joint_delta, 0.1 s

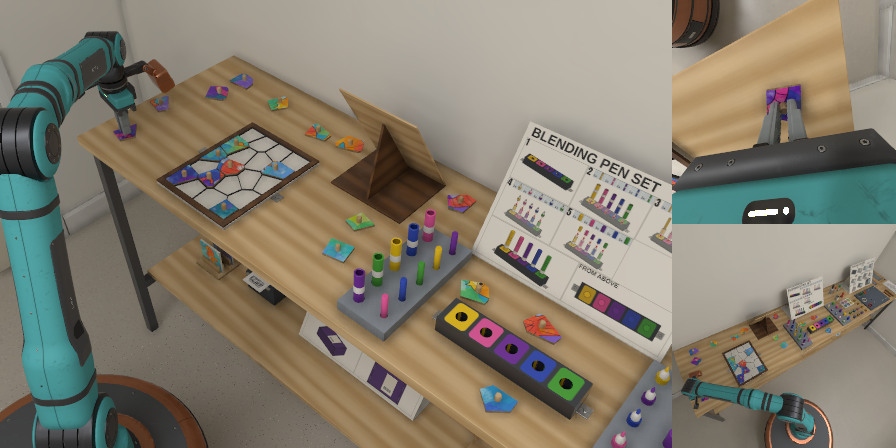R joints -76 15 93 0 71 54, 244 716 22, 0 0 -100, -38 93 0, 11. Base. Camera 370 -842 1092, 19 69 -69, 96 -27 -1

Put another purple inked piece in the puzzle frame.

R501494491500515496489 B500500500
